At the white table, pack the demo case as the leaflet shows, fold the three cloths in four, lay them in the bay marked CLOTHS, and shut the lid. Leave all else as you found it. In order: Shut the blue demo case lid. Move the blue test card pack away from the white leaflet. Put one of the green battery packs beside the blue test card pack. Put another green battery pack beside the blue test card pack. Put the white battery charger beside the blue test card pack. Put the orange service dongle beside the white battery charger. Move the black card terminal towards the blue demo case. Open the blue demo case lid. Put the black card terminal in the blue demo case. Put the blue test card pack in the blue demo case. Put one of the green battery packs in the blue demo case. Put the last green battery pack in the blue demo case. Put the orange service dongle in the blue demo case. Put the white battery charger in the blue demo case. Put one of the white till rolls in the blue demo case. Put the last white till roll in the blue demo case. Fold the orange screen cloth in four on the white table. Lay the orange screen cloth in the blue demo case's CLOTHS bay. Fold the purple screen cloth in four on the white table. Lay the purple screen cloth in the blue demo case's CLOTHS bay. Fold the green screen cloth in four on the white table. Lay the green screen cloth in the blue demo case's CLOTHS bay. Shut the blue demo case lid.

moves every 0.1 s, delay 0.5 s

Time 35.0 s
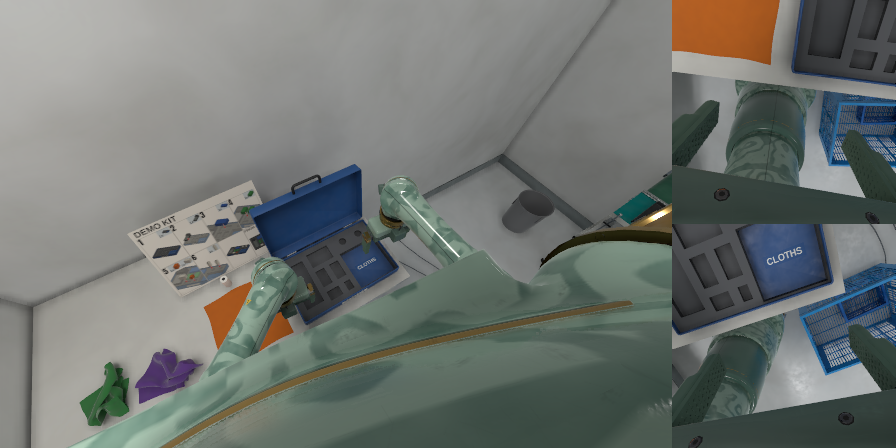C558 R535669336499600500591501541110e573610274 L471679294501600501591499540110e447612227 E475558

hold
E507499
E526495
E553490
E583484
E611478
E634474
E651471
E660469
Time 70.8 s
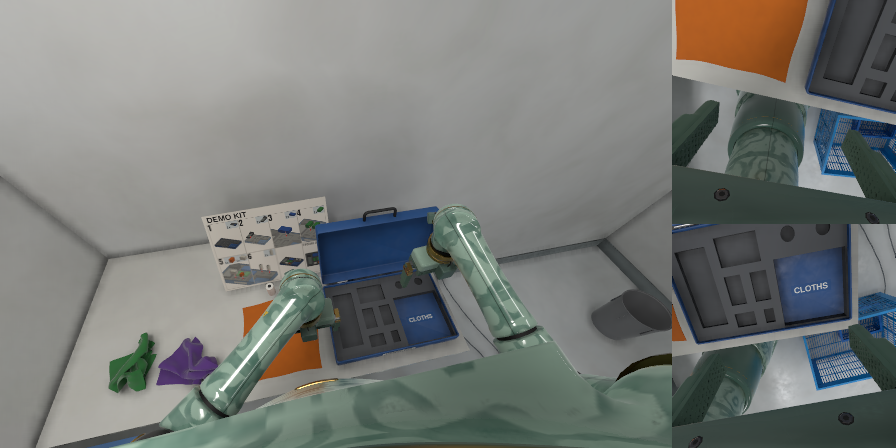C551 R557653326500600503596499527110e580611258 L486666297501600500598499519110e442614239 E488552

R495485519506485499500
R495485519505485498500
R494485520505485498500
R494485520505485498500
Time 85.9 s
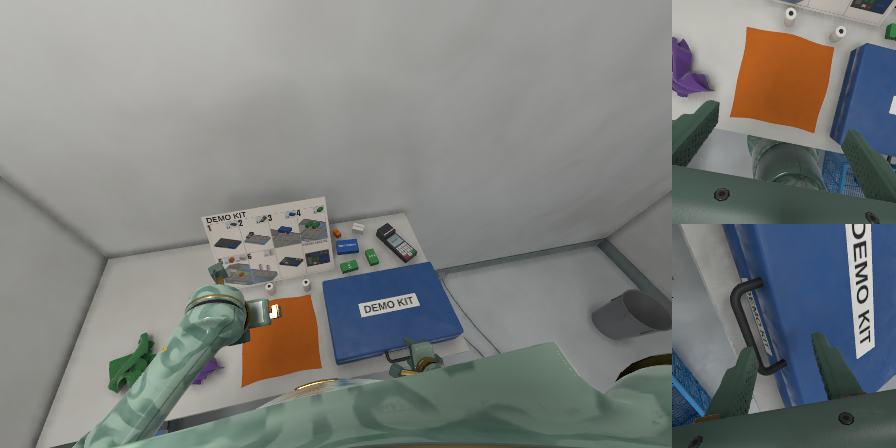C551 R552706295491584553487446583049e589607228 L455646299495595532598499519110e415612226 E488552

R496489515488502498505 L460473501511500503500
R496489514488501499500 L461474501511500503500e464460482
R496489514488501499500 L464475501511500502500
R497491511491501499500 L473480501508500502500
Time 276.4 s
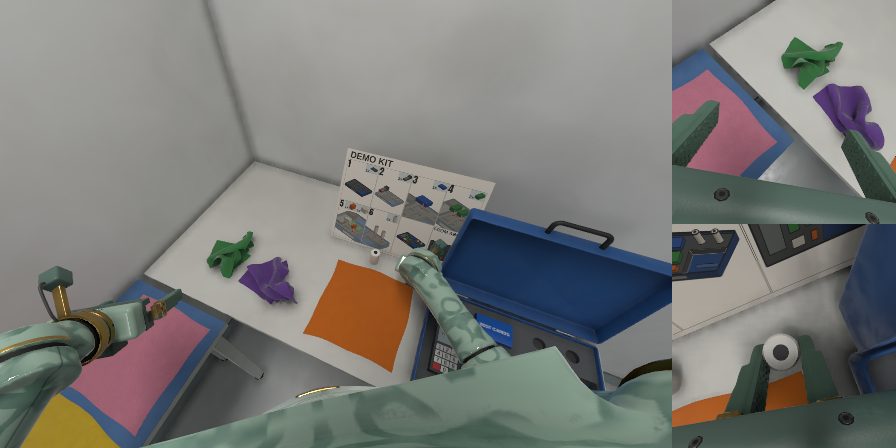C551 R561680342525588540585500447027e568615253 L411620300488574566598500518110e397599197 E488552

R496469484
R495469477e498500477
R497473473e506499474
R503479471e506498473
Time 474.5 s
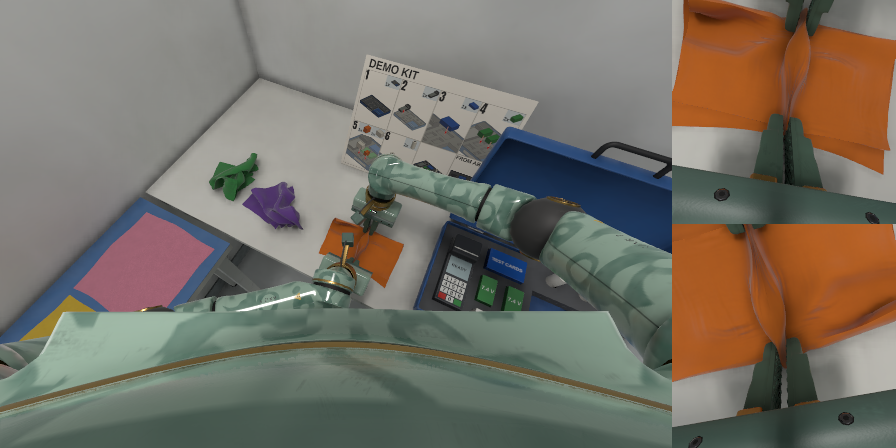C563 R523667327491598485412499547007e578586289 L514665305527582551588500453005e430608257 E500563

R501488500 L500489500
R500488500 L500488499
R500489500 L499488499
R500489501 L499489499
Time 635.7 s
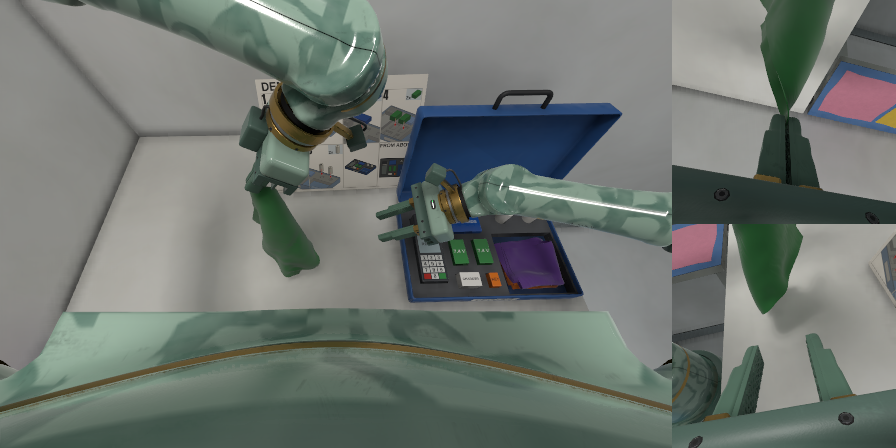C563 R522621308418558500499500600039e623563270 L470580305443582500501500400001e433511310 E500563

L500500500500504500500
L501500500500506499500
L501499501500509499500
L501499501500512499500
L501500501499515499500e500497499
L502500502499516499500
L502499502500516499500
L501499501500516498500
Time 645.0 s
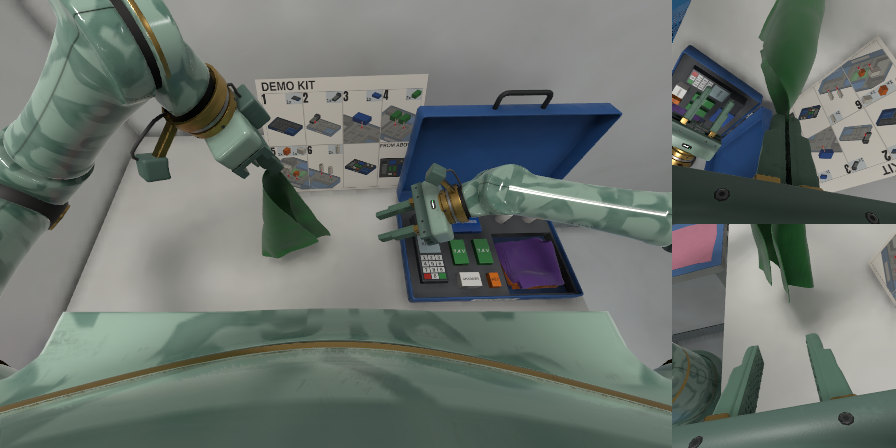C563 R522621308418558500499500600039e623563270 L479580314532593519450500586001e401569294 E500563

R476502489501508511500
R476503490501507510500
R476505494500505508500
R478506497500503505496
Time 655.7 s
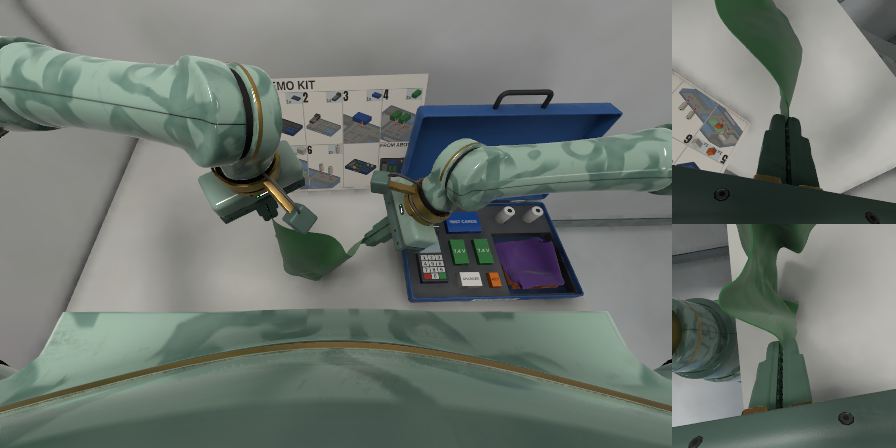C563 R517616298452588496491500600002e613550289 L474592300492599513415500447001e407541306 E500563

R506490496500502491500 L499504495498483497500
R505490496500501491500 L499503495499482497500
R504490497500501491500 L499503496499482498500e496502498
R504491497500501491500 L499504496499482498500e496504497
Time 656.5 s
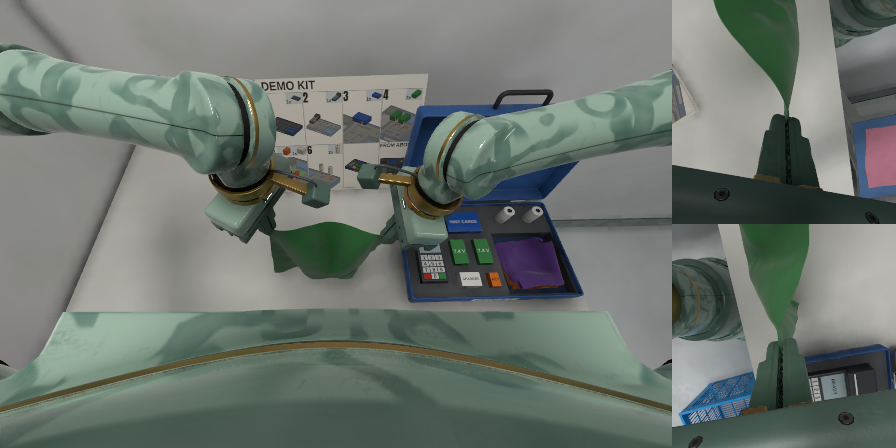C563 R523607296477597499496500600002e605536297 L473596296494600503452500412001e405541305 E500563

R503494498500501494500 L499502497499489498500
R501496498500501497500 L499501498500494499500
R501498499 L500500499500497500500
hold
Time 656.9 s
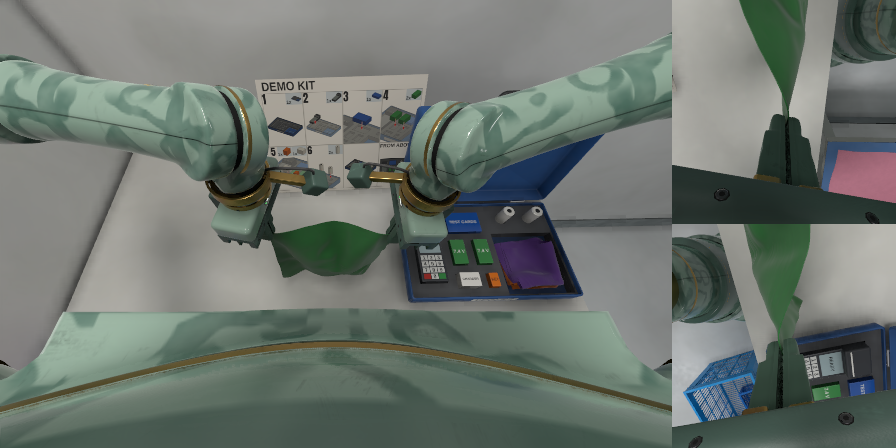C563 R525603294491600500498500600002e600529301 L473598294498600501481500402001e403542304 E500563

hold
hold
hold
hold
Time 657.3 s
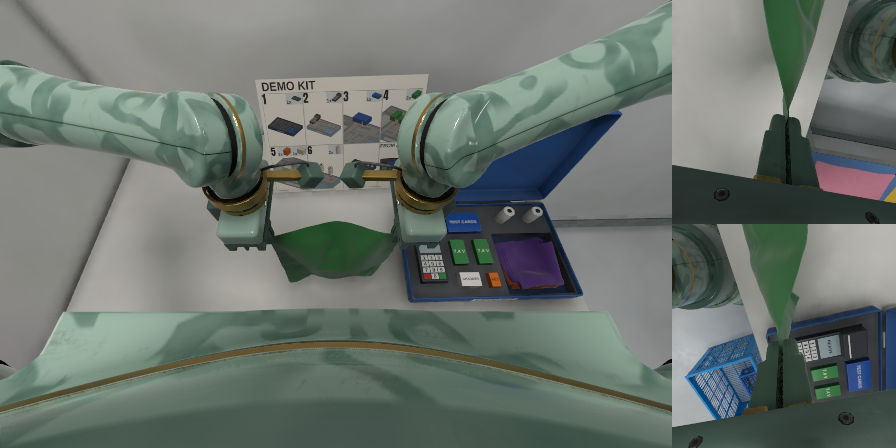C563 R526600293500600500500500600002e595523303 L473600293500600500499500400001e401542303 E500563

hold
hold
hold
hold
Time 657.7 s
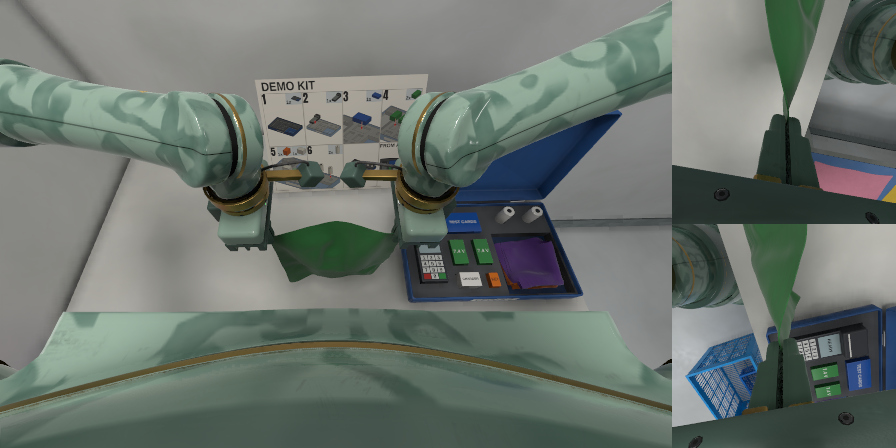C563 R526600293500600500500500600002e595523303 L473600293500600500500500400001e401542303 E500563

hold
hold
hold
hold
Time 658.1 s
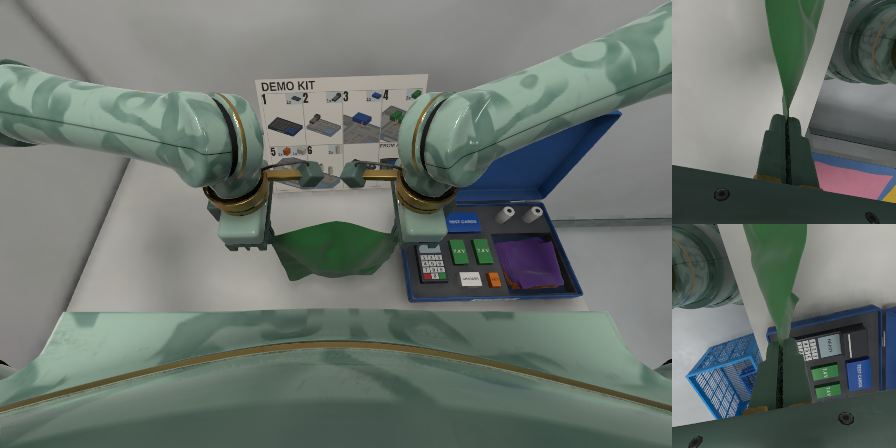C563 R526600293500600500500500600002e595523303 L473600293500600500500500400001e401542303 E500563

hold
hold
hold
hold
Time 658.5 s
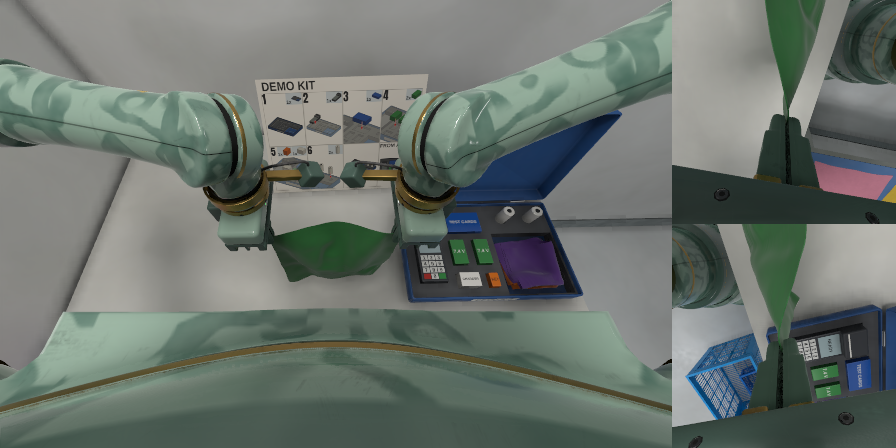C563 R526600293500600500500500600002e595523303 L473600293500600500500500400001e401542303 E500563

hold
R500500498499500500500 L500500498499500500500
R501500495498500500500 L499500495498500500500
R503500492495500500500 L499501492495499500500
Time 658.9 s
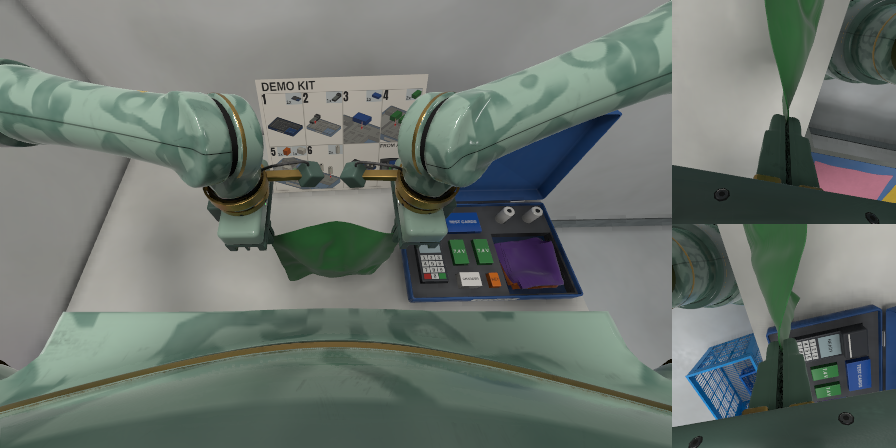C563 R526600293500600500500500600002e595523303 L473600293500600500500500400001e401542303 E500563

R504501489493500499500 L499501489493499500500
R504502487491500499500 L498502487491500500500
R504503487490500500500 L497503487491501500500
R504504488491500500500 L498504487492500499500
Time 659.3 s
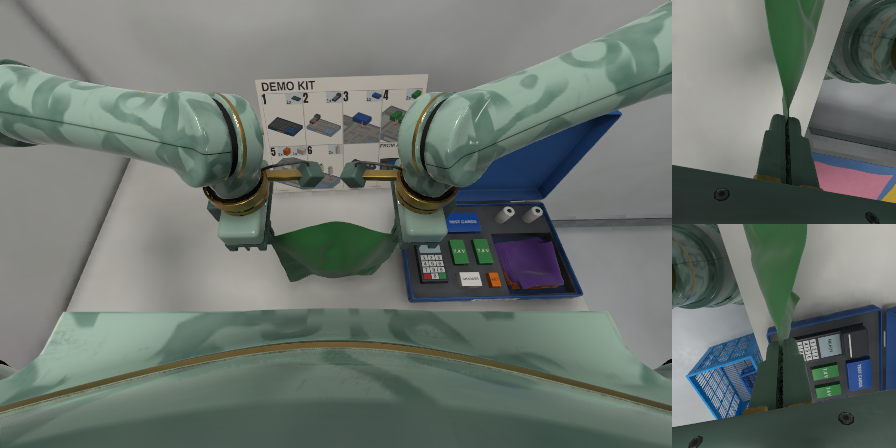C563 R526600293500600499500501600002e595523303 L473600293500600499500499400001e401542303 E500563

R503504489493500500500 L499504488493500499500
R502503491495500500500 L499503492495500500500
R501501494 L499502495497500501500
R500500498499500500500 L500501498498500500500
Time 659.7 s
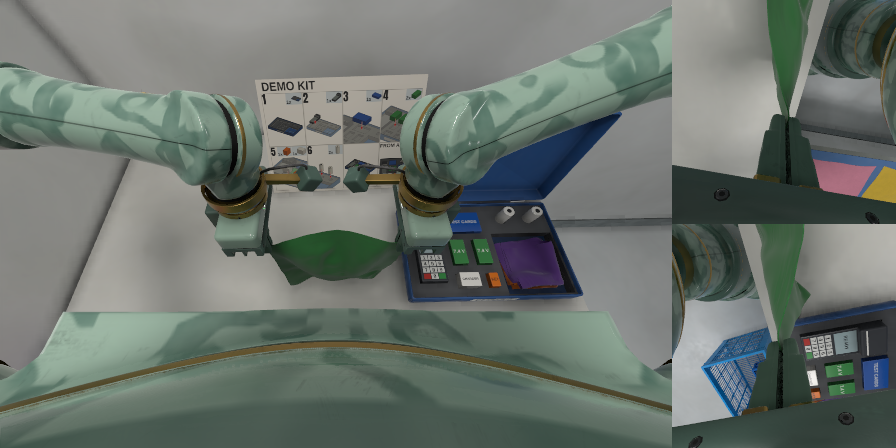C563 R528601289500599489500511599002e596524302 L472600288500599489501489401001e400543303 E500563

R500500499
hold
hold
L500499499
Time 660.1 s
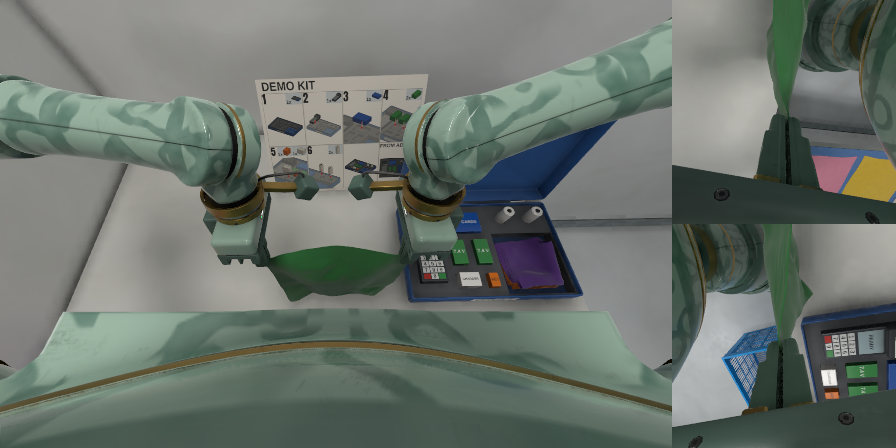C563 R529603284500598478499522598002e598527302 L471602284500598479500479402001e399545301 E500563

hold
hold
hold
hold
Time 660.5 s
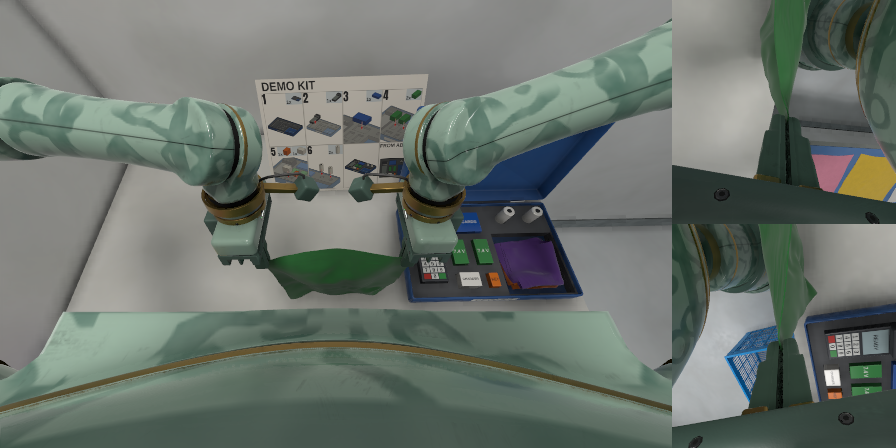C563 R529603283500597478499522597002e598527302 L471602283500597477500477403001e399546301 E500563

hold
hold
hold
hold
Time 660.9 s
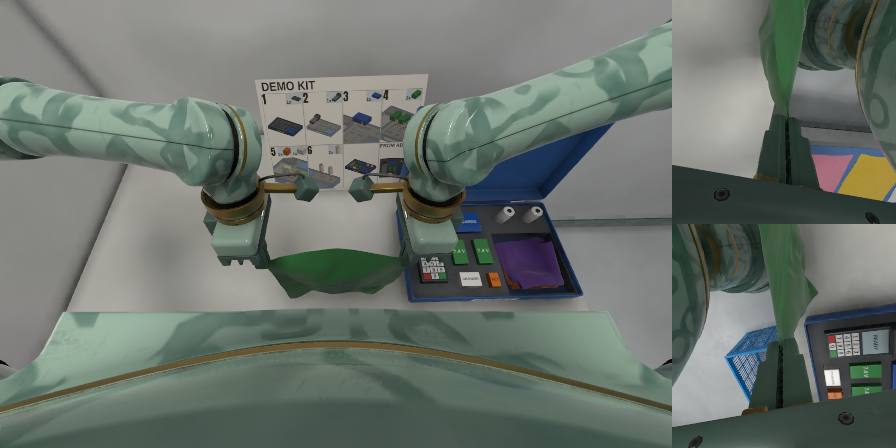C563 R529603283500597478499522597002e598527302 L471602283500597477500477403001e399546301 E500563

hold
hold
hold
hold
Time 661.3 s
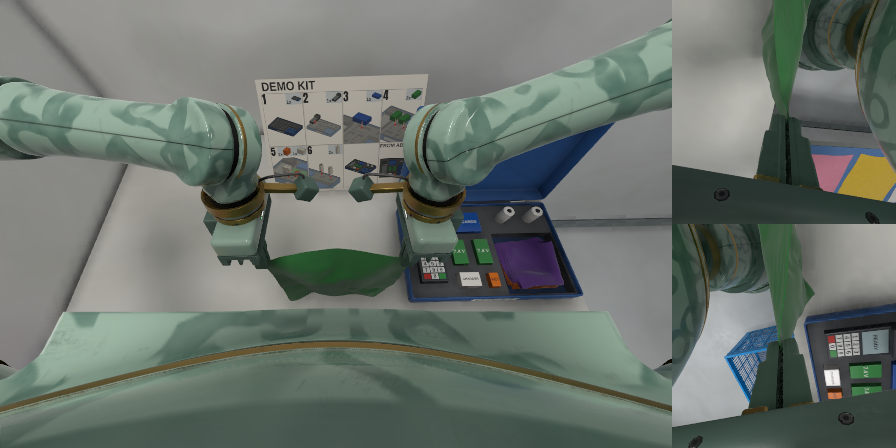C563 R529603283500597478499522597002e598527302 L471602283500597477500477403001e399546301 E500563

hold
hold
hold
hold
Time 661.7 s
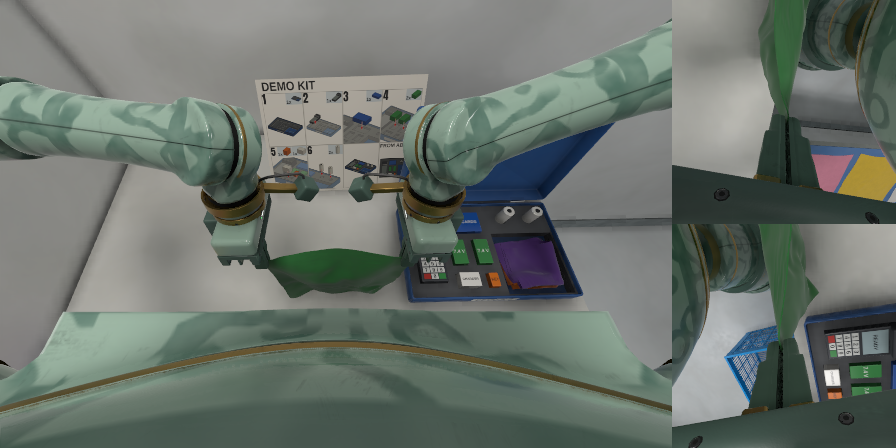C563 R529603283500597478499522597002e598527302 L471602283500597477500477403001e399546301 E500563

hold
hold
hold
hold
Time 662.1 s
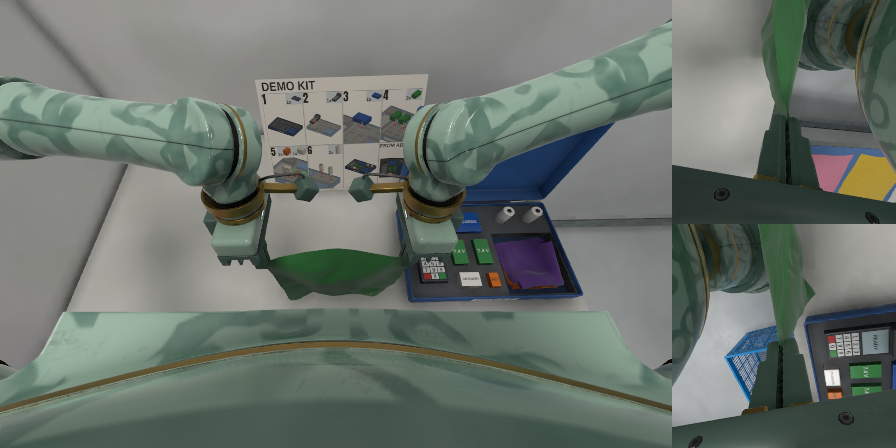C563 R529603283500597478499522597002e598527302 L471602283500597477500477403001e399546301 E500563

hold
hold
hold
hold
hold
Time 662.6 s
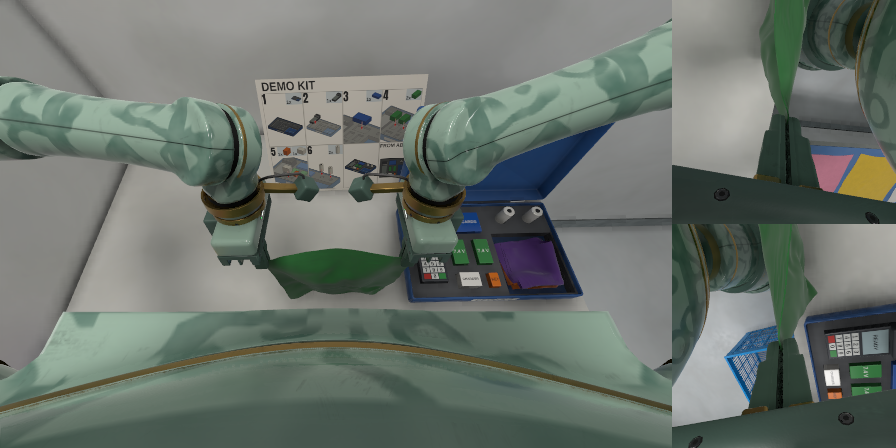C563 R529603283500597478499522597002e598527302 L471602283500597477500477403001e399546301 E500563

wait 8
L499500500
R501500499 L498500499
R501501499 L497501498
R501501499 L497501498
R501500499 L497500499
R501500498 L497500499
hold
hold
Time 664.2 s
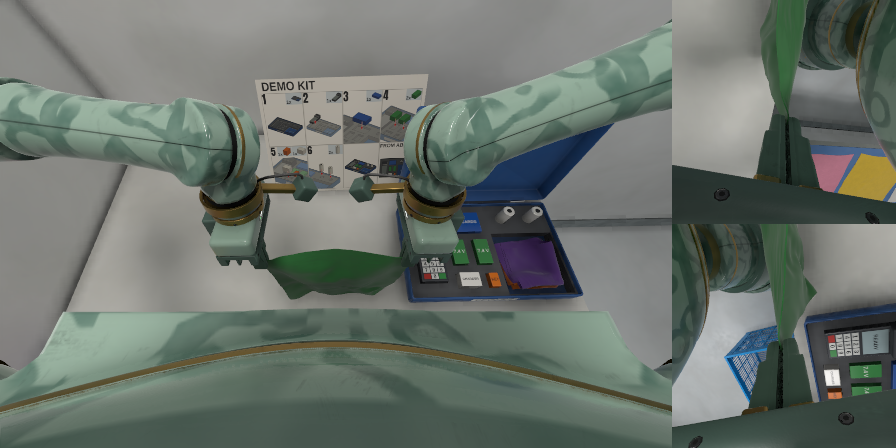C563 R529603283500597478499522597002e598527302 L471602283500597477500477403001e398546301 E500563

R500500500
hold
hold
hold
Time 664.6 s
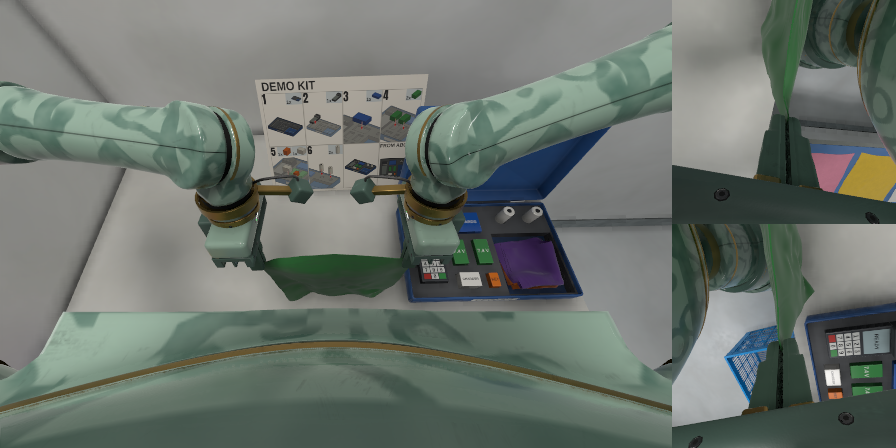C563 R530603283500597478499522597002e599528302 L469603283500597477500477403001e397546300 E500563

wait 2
R500501502 L500501502e501506499
R500504505499500500500 L500504505e501507499
R499507508 L500507509499500500500
R499509512499500500500 L500509513
R500510516 L500510515
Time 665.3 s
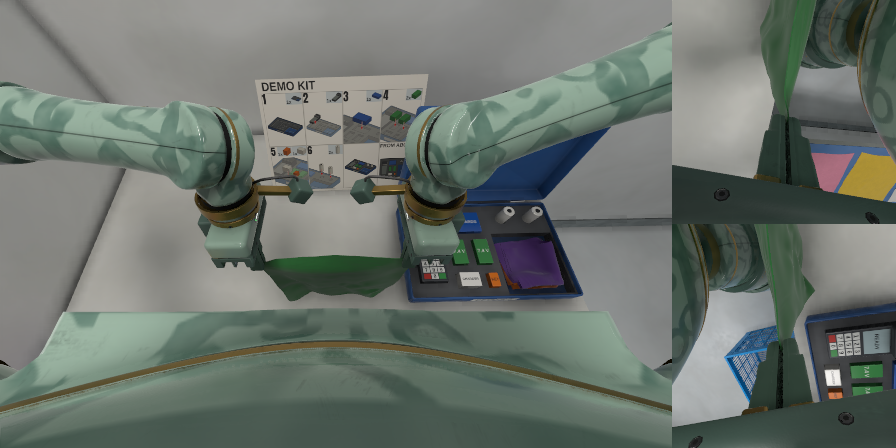C563 R530603283500597478499522597002e599528302 L469603283500597477500477403001e397546300 E500563

R500510517 L500511517
R500510517 L500510518
R500510518 L500509518
R499509519 L499509518
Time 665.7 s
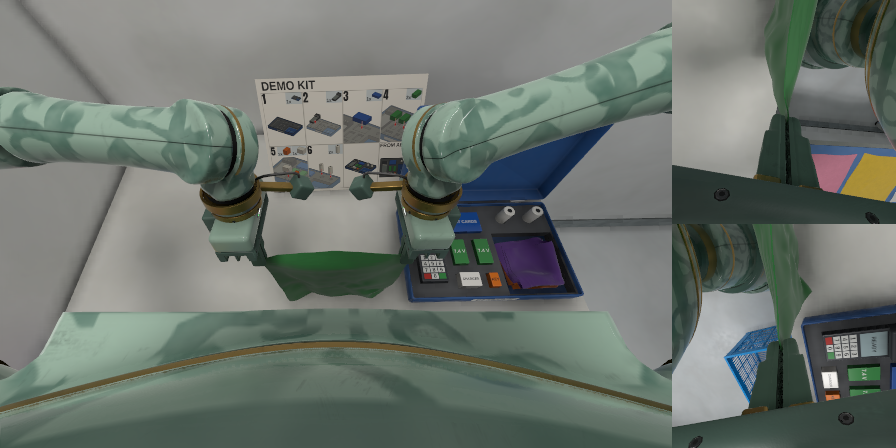C563 R529605286500597477499523597002e598529302 L470605286500597476500476403001e397548300 E500563

R499509518 L499509518
R500509519 L500509518
R500508519501500500500 L500509519501500500500
R500508519502500500500 L499509519502500500500
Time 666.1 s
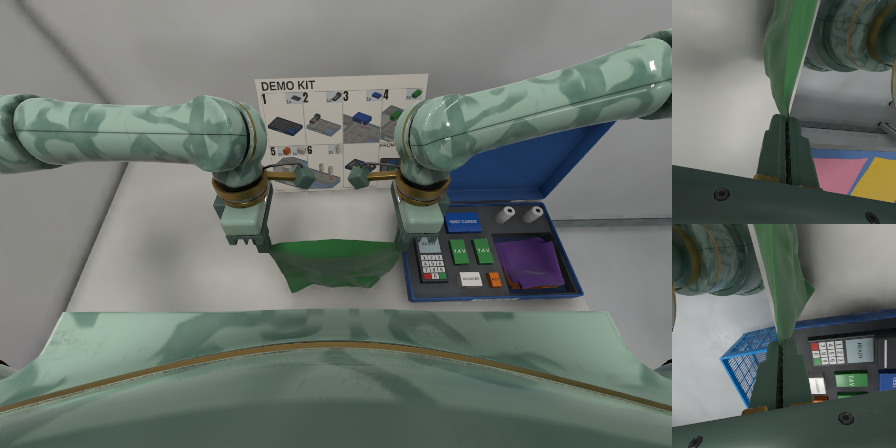C563 R529609293500597476499524597002e598532302 L470609292500597476500476403001e397551299 E500563

R500508519 L499508519
R499509519502500500500 L499508519502499500500
R499509519503500500500 L500509519503499501500
R500509518503500500500 L500509518503500501500
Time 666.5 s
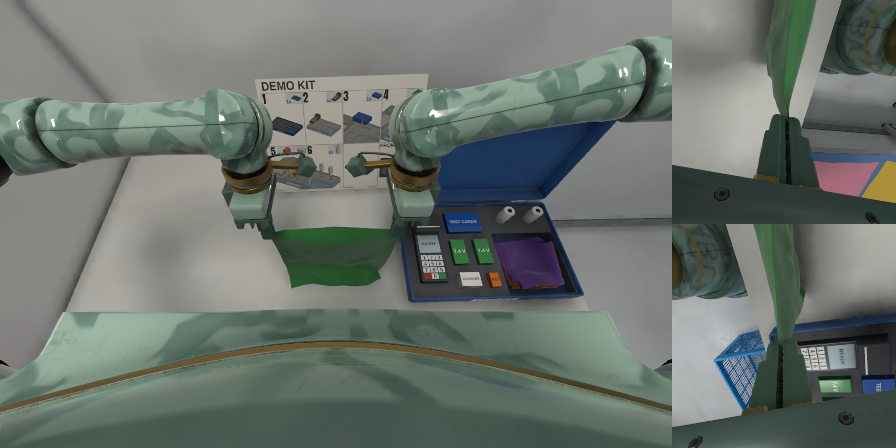C563 R529614301500597476499524597002e597536303 L470613301500597476500476403001e399553299 E500563

R500509519503501500500 L499509518503500500500
R500509519504501500500 L499509519504500500500
R500510518505500500500 L499510519505500500500
R500511517505499500500 L500511517505500500500
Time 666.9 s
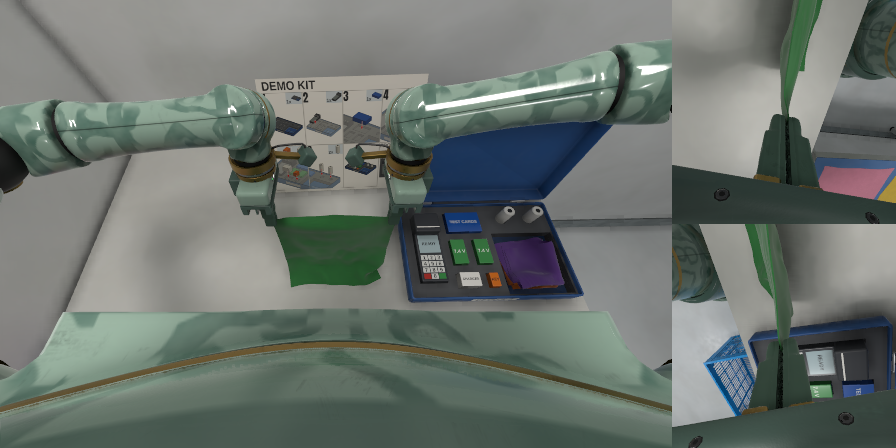C563 R529618311500598479499521598002e595538304 L470618311500598479501479402001e400555300 E500563

R500513515505500500500 L500513514505500500500e503512497
R499515510506500500500 L500515510506500500500
R500517504507500500500 L499517505507500500500
R500517500507500500500 L500517500507500500500
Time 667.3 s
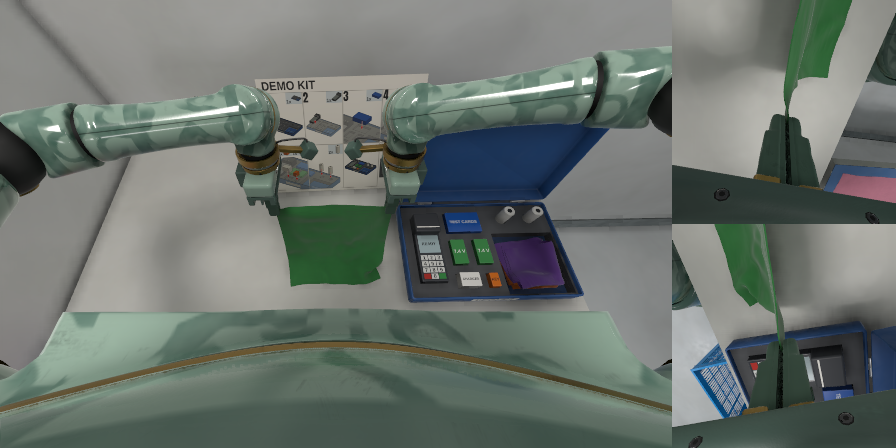C563 R529623320500599484500516599002e593541304 L470622319500599484500484401001e403557301 E500563

R500516497506500501500 L500517497506500500500
R500512497504500501500 L500512497504500500500
R500508498 L500507497503500500500
R500503499501500500500 L500503498
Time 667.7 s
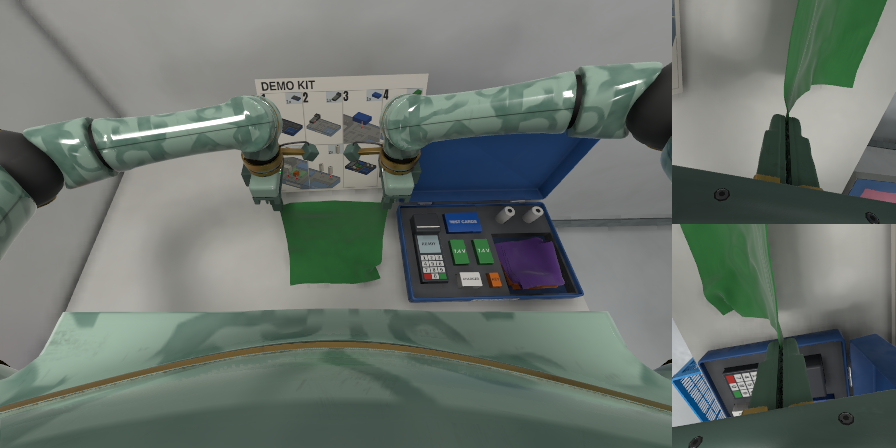C563 R529629325501600492499508600002e591545305 L470629325500600492500492400001e404562299 E500563

hold
hold
L500500500
hold
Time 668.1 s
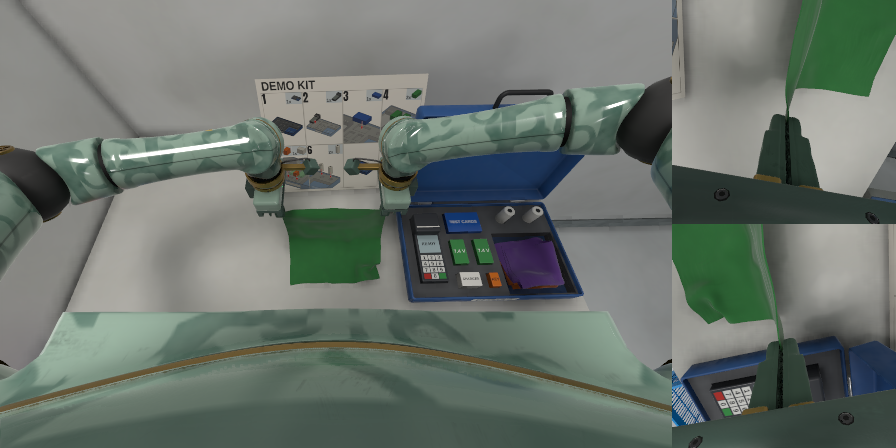C563 R529636325500600499499501600002e591549304 L470635324500600499500499400001e404566297 E500563

hold
hold
hold
hold
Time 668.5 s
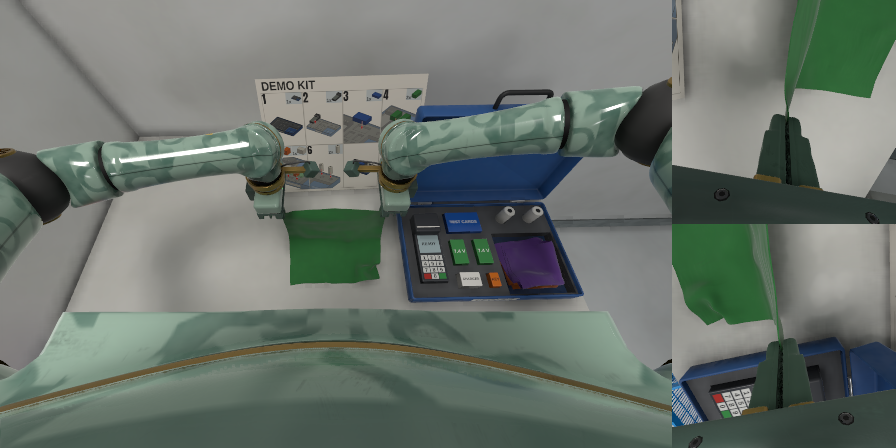C563 R529636324500600500499500600002e591550304 L470636324500600500500500400001e403567297 E500563

R500502498502500500500 L500502498501500500500
R500505496503500500500 L500505496502500500500
R501510493504501500500 L501510492504500500500
R501514491506501500500 L501514490506500500500
R501516490508500500500 L501516489508499501500
R501516490508500500500 L501517487509500501500
R501516489508500500500 L502516486508500500500
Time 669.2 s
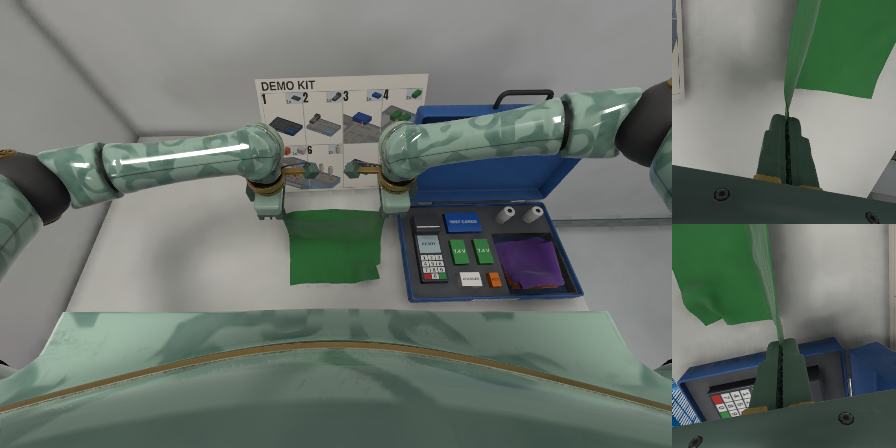C563 R529637324500600502499498600002e592550303 L470636323500600501500501400001e403567296 E500563

R500516488509500500500 L501515486508500500500
R500515488509500500500 L500515486508500500500
R501515488508500500500 L501516486509500500500
R501515488508500500500 L501515485509500500500
